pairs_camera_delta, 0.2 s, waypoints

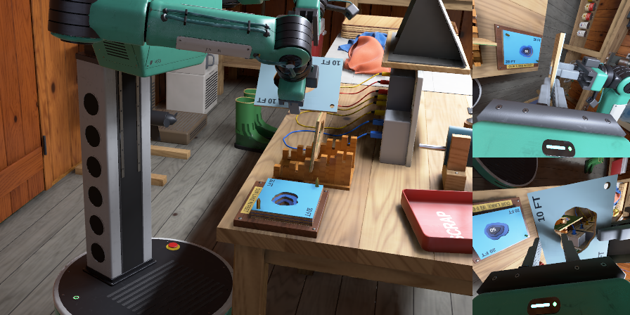R 123 -120 1325, 13 40 91, 17 -91 37, 39. L 139 -204 1368, -17 91 -37, -13 -40 -91, 5. Base. Camera 612, 4 -93 -37

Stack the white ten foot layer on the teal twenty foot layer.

R: position x=+0 y=+0 z=-1 rotation rx=-0.1 ry=+0.0 rz=-0.1 grip=-10 | L: position x=+0 y=+0 z=+0 grip=+15 | base forward=+0 left=+0 turn_left=+0.0
